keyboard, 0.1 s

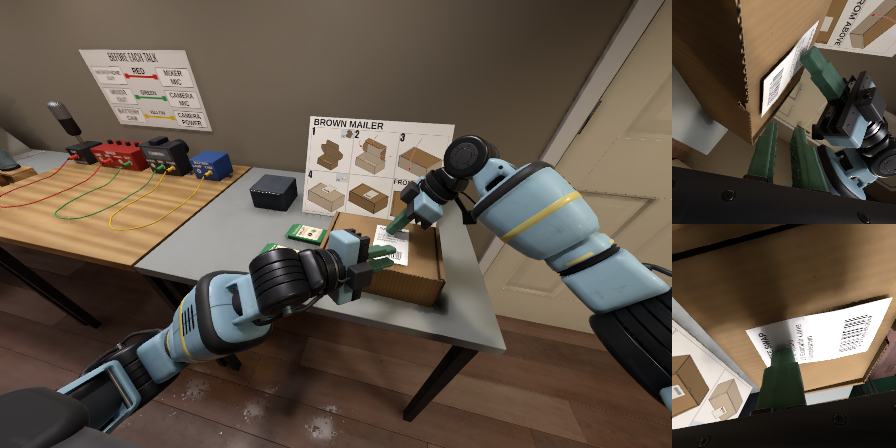R 131 337 398, -50 86 12, -25 -1 -97, 0. L 95 312 289, 83 29 48, 11 -93 36, 15. Base. Camera 445, 0 63 78, 100 0 0

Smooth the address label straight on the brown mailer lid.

R> r3 s1 L> a18 r9 s3 k1 j2 z13
